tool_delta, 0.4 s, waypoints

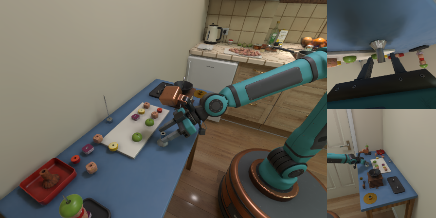R 12 427 414, -81 56 -17, 21 0 -98, 48. Camera 475, 2 59 81, 100 -3 0

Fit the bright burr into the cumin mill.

R500499500500500500452
